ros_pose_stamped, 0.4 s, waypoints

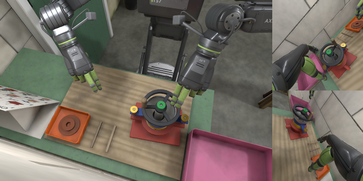R 503 -204 253, 1 1 -100, 71 71 1, 96, tips 15 -12 123, 24 106 124, 6 106 125, -10 41 67, -21 40 59. L 501 123 304, 2 0 -100, -97 24 -2, 96, tips 15 10 123, 24 -104 125, 6 -105 125, -10 -41 62, -22 -39 56. Base. Camera 778 65 787, -43 -15 -89, -27 96 -3
right_pose: {position: {x: 0.5031, y: -0.2039, z: 0.2533}, orientation: {x: 0.382, y: 0.924, z: 0.007, w: 0.000}}
right_gripper: {position: 0.0960}
right_thumb: {thumb_x: 0.0148, thumb_y: -0.0123, thumb_z: 0.1229}
right_index: {index_x: 0.0236, index_y: 0.1059, index_z: 0.1242}
right_middle: {middle_x: 0.0063, middle_y: 0.1062, middle_z: 0.1254}
right_ring: {ring_x: -0.0098, ring_y: 0.0405, ring_z: 0.0665}
right_little: {little_x: -0.0215, little_y: 0.0395, little_z: 0.0594}
left_pose: {position: {x: 0.5006, y: 0.1235, z: 0.3040}, orientation: {x: -0.617, y: 0.787, z: -0.006, w: 0.006}}
left_gripper: {position: 0.0960}
left_thumb: {thumb_x: 0.0154, thumb_y: 0.0105, thumb_z: 0.1231}
left_index: {index_x: 0.0236, index_y: -0.1036, index_z: 0.1250}
left_middle: {middle_x: 0.0059, middle_y: -0.1046, middle_z: 0.1254}
left_ring: {ring_x: -0.0100, ring_y: -0.0412, ring_z: 0.0623}
left_little: {little_x: -0.0219, little_y: -0.0390, little_z: 0.0559}
base: {forward: 0.0000, left: 0.0000, turn_left: 0.000}

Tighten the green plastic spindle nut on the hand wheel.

right_pose: {position: {x: 0.5027, y: -0.2029, z: 0.2539}, orientation: {x: 0.382, y: 0.924, z: 0.007, w: 0.000}}
right_thumb: {thumb_x: 0.0149, thumb_y: -0.0128, thumb_z: 0.1225}
right_index: {index_x: 0.0233, index_y: 0.1060, index_z: 0.1242}
right_middle: {middle_x: 0.0062, middle_y: 0.1060, middle_z: 0.1253}
right_little: {little_x: -0.0216, little_y: 0.0394, little_z: 0.0588}
left_pose: {position: {x: 0.4472, y: 0.1999, z: 0.3031}, orientation: {x: -0.614, y: 0.790, z: 0.000, w: 0.003}}
left_thumb: {thumb_x: 0.0155, thumb_y: 0.0120, thumb_z: 0.1226}
left_index: {index_x: 0.0236, index_y: -0.1057, index_z: 0.1241}
left_middle: {middle_x: 0.0060, middle_y: -0.1060, middle_z: 0.1251}
left_ring: {ring_x: -0.0101, ring_y: -0.0401, ring_z: 0.0659}
left_little: {little_x: -0.0217, little_y: -0.0391, little_z: 0.0594}
base: {forward: 0.0001, left: -0.0001, turn_left: 0.000}
